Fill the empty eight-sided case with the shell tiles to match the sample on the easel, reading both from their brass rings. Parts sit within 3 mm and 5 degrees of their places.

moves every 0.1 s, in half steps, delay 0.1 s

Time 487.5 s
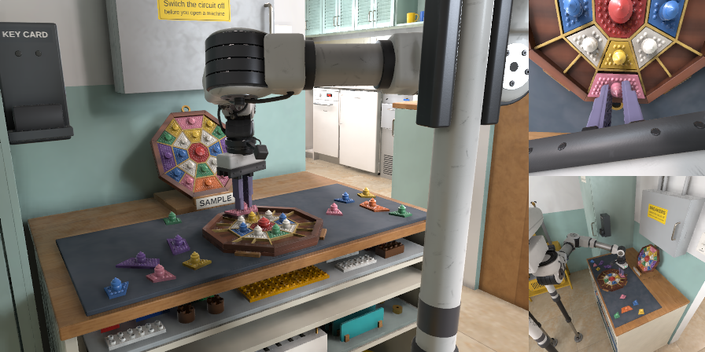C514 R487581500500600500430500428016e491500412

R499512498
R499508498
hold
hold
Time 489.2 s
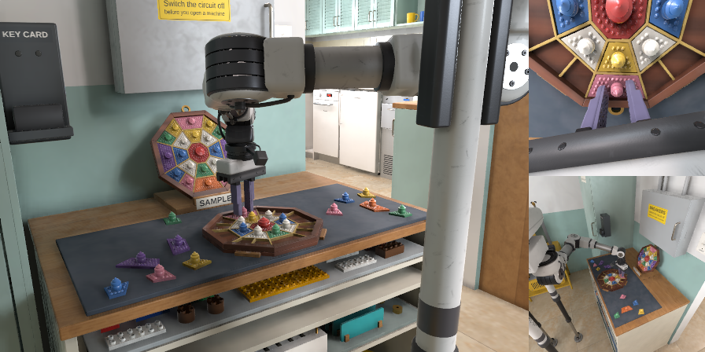C514 R487580499500600500430500429026e491499412

R520456511500502500500
R543468522500504500500
R567480536498508501500
R594488548498510501500e499498555
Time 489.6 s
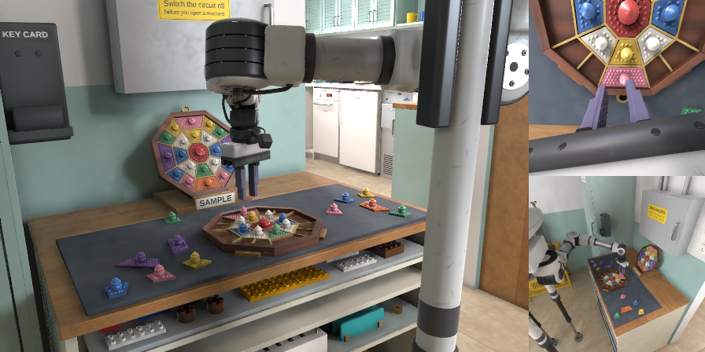C514 R493574503500600500429500430026e491495415

R611490557500512500500e500504568
R618492561500514500500
R618494561500514500500
R618498561500514500500
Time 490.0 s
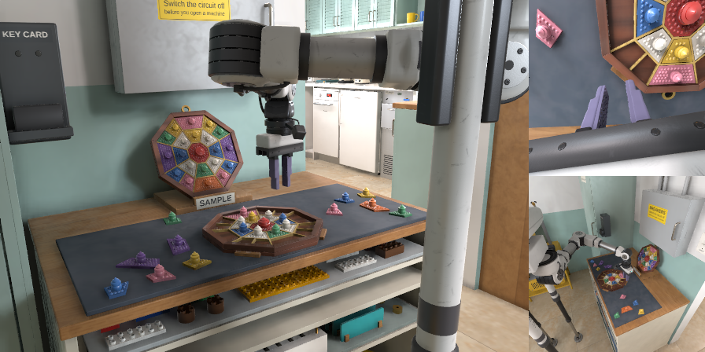C514 R518572516499600499422499438026e492495431

R618498561500512500500
R618502561500512500500
R618504561500514500500
R618508561502514499500
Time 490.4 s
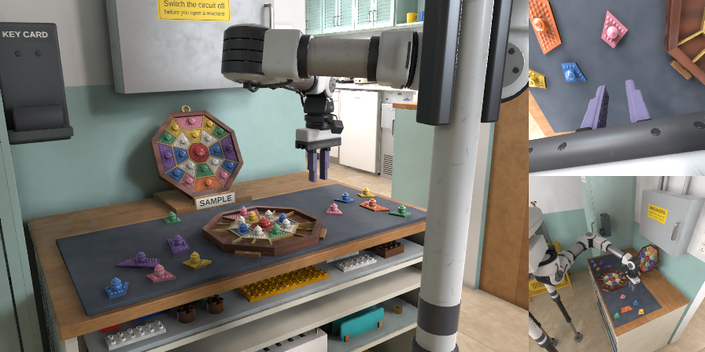C514 R542572528499600499417498445026e497496452

R615510560502514499500
R603510552499512498500
R585510543500510500500e543520571
R557508529e531516545
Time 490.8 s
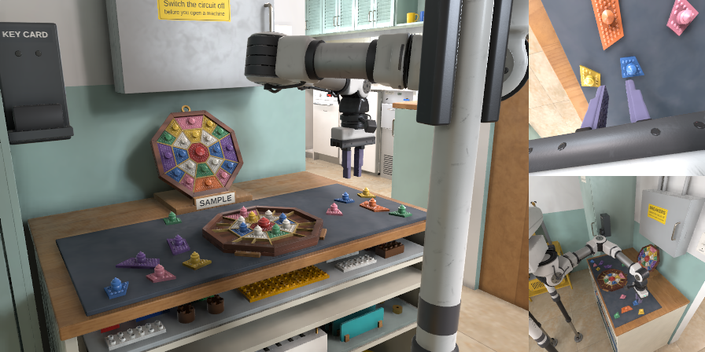C514 R561574538499600499412499452026e507499470

R532506516
R512516508
R503522503
R500522500499502498500
